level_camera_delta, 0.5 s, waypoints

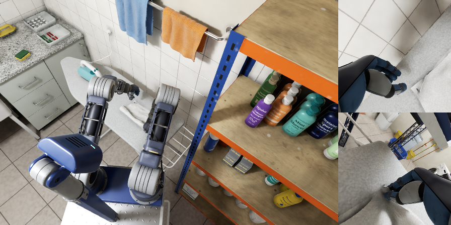R -58 1208 624, 0 100 0, -60 0 -80, 0, tips 13 33 105, 18 43 106, 3 39 106, -11 39 102. L -170 1147 872, 0 100 0, -62 0 -78, 17, tips 12 -24 104, 18 -54 105, 3 -55 105, -11 -55 102. Camera 2106, 5 84 54, 100 -6 0

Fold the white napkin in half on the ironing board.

R497500495t504530484i497482491m501491494r500500500 L500500500500500500501t500500500i500500500m500500500r500500500
